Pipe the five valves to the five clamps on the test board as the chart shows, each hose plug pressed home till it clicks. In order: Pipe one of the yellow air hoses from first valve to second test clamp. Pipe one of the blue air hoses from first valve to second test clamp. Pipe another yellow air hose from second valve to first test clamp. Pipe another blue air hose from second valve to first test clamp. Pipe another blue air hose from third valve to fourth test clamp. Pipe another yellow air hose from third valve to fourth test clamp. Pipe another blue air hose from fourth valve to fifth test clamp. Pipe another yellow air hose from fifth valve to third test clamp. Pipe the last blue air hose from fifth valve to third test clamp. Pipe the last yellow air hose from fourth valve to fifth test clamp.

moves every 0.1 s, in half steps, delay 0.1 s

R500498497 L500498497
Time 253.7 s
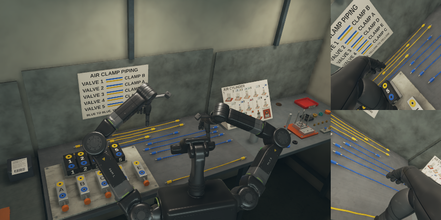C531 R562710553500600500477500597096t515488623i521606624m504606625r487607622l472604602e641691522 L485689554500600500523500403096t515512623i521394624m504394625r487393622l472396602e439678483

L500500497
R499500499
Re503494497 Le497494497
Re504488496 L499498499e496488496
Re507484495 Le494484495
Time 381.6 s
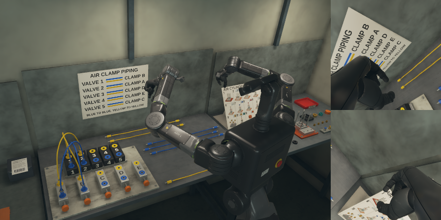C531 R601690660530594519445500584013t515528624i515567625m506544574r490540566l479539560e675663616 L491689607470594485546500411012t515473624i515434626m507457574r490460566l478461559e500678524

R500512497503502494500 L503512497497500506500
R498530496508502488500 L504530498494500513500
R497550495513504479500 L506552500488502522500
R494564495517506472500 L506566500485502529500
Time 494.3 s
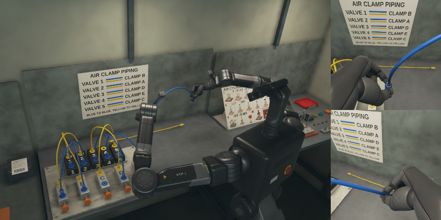C531 R547688607449580470449500586000t510545623i517550625m507544567r490540559l479540553e661667612 L494689549543579543571500429002t515464624i516441625m507455563r490457556l478458551e491687441

R504498501m500500497r500501498
Rm500501498l500501499
Rr500501499
hold
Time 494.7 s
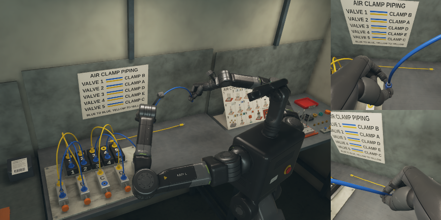C531 R546688607447579469449500586000t510545623i517550625m507545563r490542557l478541551e662668612 L494688549544578544571500429002t515464624i516441625m507455563r490457556l478458551e492687440

Rr499501499
R504498501
L506496500
hold
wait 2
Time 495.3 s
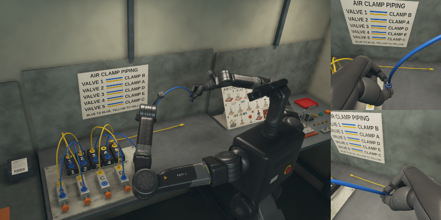C531 R546688607447579469449500586000t510545623i517550625m507545563r489542556l478542551e662668612 L495688549544578544571500429002t515464624i516441625m507455563r490457556l478458551e492687440

R504498498 B502502504
B508506515
B517513530
B526520546
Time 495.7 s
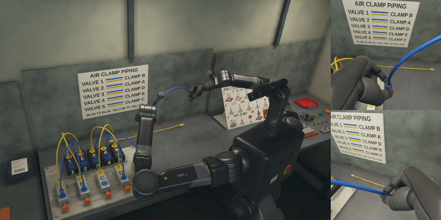C531 R544688606447579468448500585000t510545623i517550625m507545563r489542556l478542551e658668613 L493688547543579545572500431002t515464624i516441625m507455563r490457556l478458551e491687439

B532526557
B537531566
B539533570
B538532569
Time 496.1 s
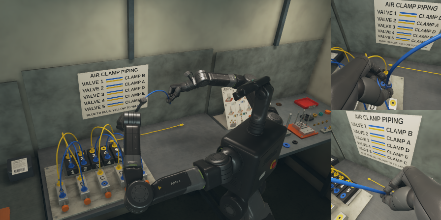C531 R509688596453579459434500576000t510545623i517550625m507545563r489542556l478542551e621668622 L469688530535579551582500443002t515464624i516441625m507455563r490457556l478458551e485687422

B534529563
R510494498501500501500 B530525555
B524519544
B516512529
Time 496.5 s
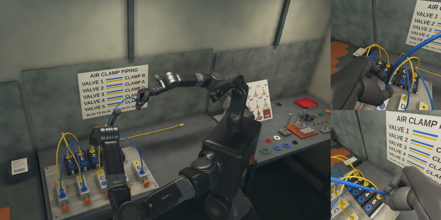C531 R471688576462579452421500561000t510545623i517550625m507545563r489542556l478542551e577668624 L444688504525578557592500460002t515464624i516441625m507455563r490457556l478458551e482687401

B507505513
hold
R510496504
hold
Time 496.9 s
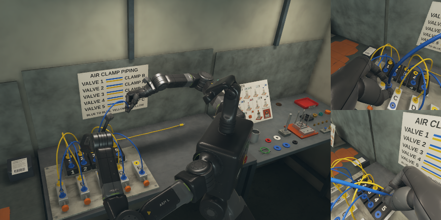C531 R462688570465579450418500557000t510545623i517550625m507545563r489542556l478542551e566668623 L439688496522578558594500465002t515464624i516441625m507455563r490457556l478458551e482687396

hold
Lt500483494i502514495
hold
hold
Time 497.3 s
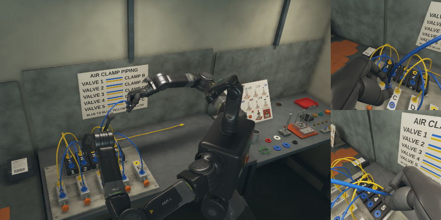C531 R463688570465579450418500557000t510545623i517550625m507545563r489542556l478542551e565668623 L439688496522578558594500465002t515464624i516441625m507455563r490457556l478458551e482687396

hold
L506494503499500501500
Rt508526487i505473485m500500501r500500501 L504482501492500503500
Rt506508496i501491495m500499505r500499504l501499504 L503464503485500505500
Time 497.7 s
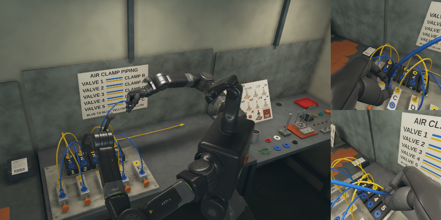C531 R463688570465579450418500557000t510545623i517550625m507545563r489542556l478542551e565668623 L439688496521579558594500465001t514464624i516441625m507455563r490457556l478458551e482687396

Rt505488500i498511500m500501507r501497505l501498507 L503442505476500508500
Rt505483501i497519501m500499509r500499505 L503428508468500512500
Rt505484501i498517501m500499507 L505422510464500513500t502481492i503518493
Rt502490501i499509500r500500502l500500502 L508420509464500513500t502477491i504521492
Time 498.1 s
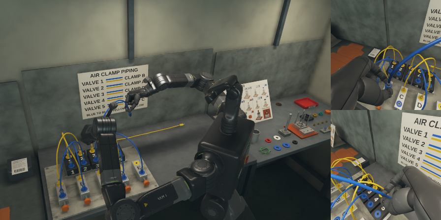C531 R462688570465579450418500557000t514536623i516558625m507545570r490540561l479540557e565668623 L439678496517588545594500465001t514464624i516440625m507455563r490457556l478458551e475682405

Rr500500502 L506420508464500513500t503474489i505524490
Rt500499500r500500502 L507420507464500513500t503472487i505527488e483420568
R506498503501502499500r500500502 L506422508464500513500t504470485i506531485e496410558
R512496505504504496500t500501500r500500502 L506422508465500515500t504468484i506532484e510402549
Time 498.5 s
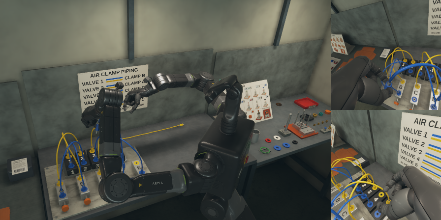C531 R463688570465579450418500557013t515527624i515566625m507543574r490540564l479540559e565668623 L439663497508598521594500465000t514463624i515440626m507455563r490457556l478458551e469668421

R519496512509506492500 L506424508464500513500t503475489i505526489e521400546
R525496514512506489500 L507424507464500513500i505526488e529402545
R526494516513506488500l500499501 L507424507464500513500t504472486i505529486e537404546
R526494516515508489500 L506424508467500513500t504469484i506532484e542410546
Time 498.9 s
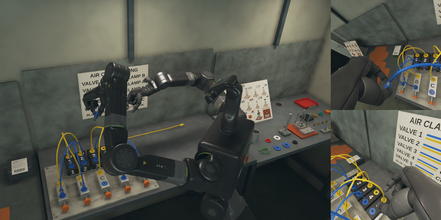C531 R466688573467583456420501560012t515527624i515566625m507543574r490540566l479540559e566665623 L440647498499600495594499465000t514463624i516440626m507455563r490457556l478458551e472647431

R524496516515508489500 L505426507467500513500e548414548
R525496517515508489500 L505426507464502513500e555418552
R529494518515510486500 L505428507464502513500e556430558
R535494524517512483500 L508430512465502515500e547446564
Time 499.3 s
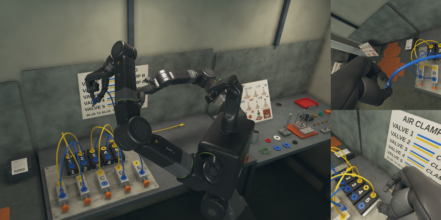C531 R471688577472590466424500565012t515528624i515566625m507543574r490540566l478539560e567661622 L440631498490595470594499465000t514462623i516440626m507455563r490457556l478458551e483629441

R541494526523514480500 L511434523467504516500e542460570
R544494529526516477500 L515438535468506515500
R543496530525516475500 L521448548472508513500
R543494533524516473500 L527454559472512513500
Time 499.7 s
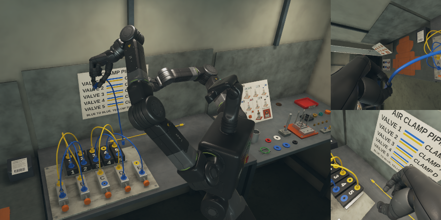C531 R479687583482597482431500572012t515528624i515566625m507543574r490540566l478539560e567656620 L441617502479583448593500463000t514462623i516440626m507455563r490457556l478458551e492619456

R544496532523516472500 L529458566474514514500
R544496529521514473500 L529460566475514513500
R535496524519512479500 L524466554481512510500
R525496517513510485500 L518476537486508506500
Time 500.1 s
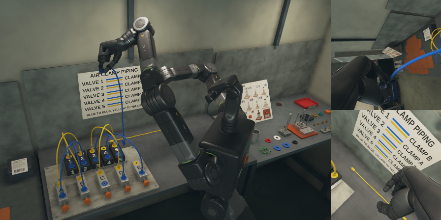C531 R489687590500600499439501579012t515528624i515566625m507543574r490540566l478539560e567651618 L446608515467570436589500455000t514462623i516440626m507455563r490457556l478458551e502617474

R513496506 L508486515493504505500t505473487i505530486
R504496498503502497500 L501496501t503480492i503522491m500500499
R500498494501500499500 Lt503487495i502516494
L500498494500500500500t502486495
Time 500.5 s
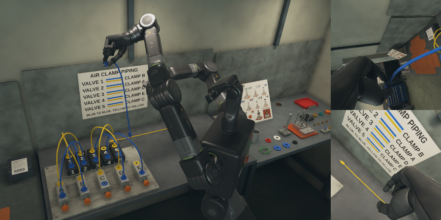C531 R493687593507600505443500582012t515528624i515566625m507543574r490540566l478539560e566649617 L449605521463564433587500451000t515462624i515440626m507455563r490457556l478458551e506617481

L503498497i503516495
Li503515495
hold
hold
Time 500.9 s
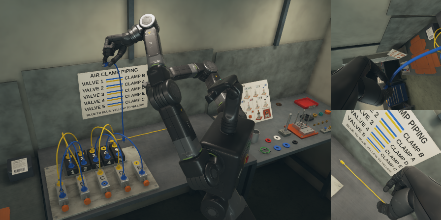C531 R492687593507600505443500582012t515528624i515566625m507543574r490540566l478539560e566649617 L449605521463564433587500451001t516463624i516440626m507455562r490457556l478458551e506617481

R500496494 L498498490
R498496493
hold
R501498496
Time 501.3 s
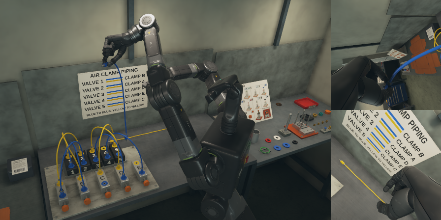C531 R492687593507600505443500582012t515528624i515566625m507543574r490540566l478539560e566649617 L448605520463564433587500451001t516463624i517440626m507455562r490457556l478458551e506617481

hold
hold
B500500499
B499498492
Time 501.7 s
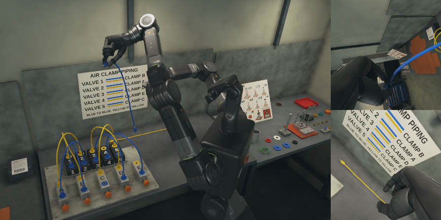C531 R492687593507600505443500582012t515528624i515566625m507543574r490540566l478539560e566649617 L448605521463564433587500451001t516463624i517440626m507455562r490457556l478458551e506617481

B497494482
B495491472
B493488462
B492485452
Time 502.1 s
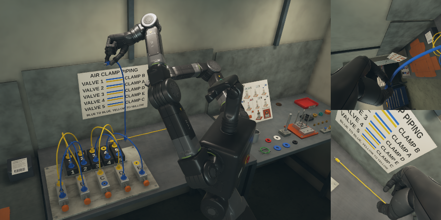C531 R498687597508600505447500585012t515528624i515566625m507543574r490540566l478539560e574649618 L451605527460564435585500447001t516463624i517440626m507455562r490457556l478458551e507617485

B490483444
B489481437
B488479432
B487478426
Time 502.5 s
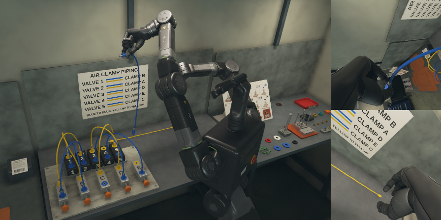C531 R524687613508600503462500592012t515528624i515566625m507543574r490540566l478539560e601649621 L466605552449564442575500434001t516463624i517440626m507455562r490457556l478458551e513617501

B486477422
B485476421
B485476421
B486476421
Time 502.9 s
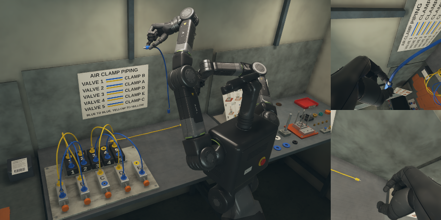C531 R562687627509600501484500599012t515528624i515566625m507543574r490540566l478539560e639649617 L491605581437564455558500418001t516463624i517440626m507455562r490457556l478458551e526617520

B487477425
B487478428
B488480433
B489482439
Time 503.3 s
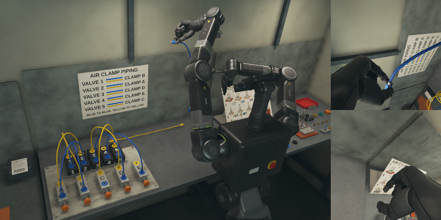C531 R603687632509600499507500600012t515528624i515566625m507543574r490540566l478539560e675649604 L523605603429564471537500407001t516463624i517440626m507455562r490457556l478458551e543617536

B490484447
B492486456
B494489465
Lt500485494m500500501 B496493476
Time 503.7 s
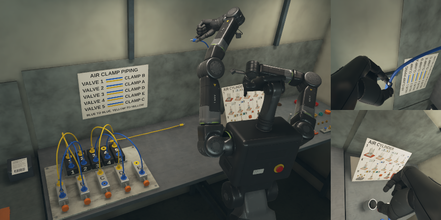C531 R632687629508600498524500597012t515528624i515566625m507543574r490540566l478539560e698649590 L549605614425564483521500402001t516463624i517440626m507455562r490457556l478458551e557617545

B498496486
hold
Lt500485495
hold
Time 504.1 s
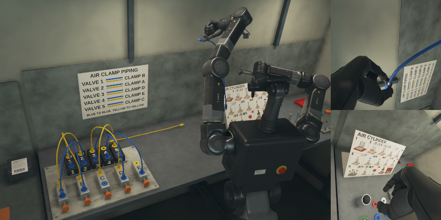C531 R640687627508600497528500596012t515528624i515566625m507543574r490540566l478539560e704649585 L556605616424564487517500401001t515463624i517440626m507455563r490457556l478458551e561617547

hold
hold
hold
hold
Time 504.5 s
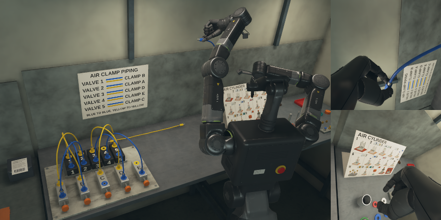C531 R640687628508600497528500596012t515528624i515566625m507543574r490540566l478539560e705649585 L556605616424564487517500401001t515463624i517440626m507455563r490457556l478458551e561617547

hold
hold
hold
hold
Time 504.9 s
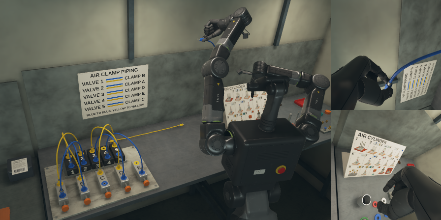C531 R640687628508600497528500596012t515528624i515566625m507543574r490540566l478539560e705649585 L556605616424564487517500401001t515463624i517440626m507455563r490457556l478458551e561617547

hold
hold
R517498493500500497500e516492488 L504510498
R538500491e533488476 L513524504
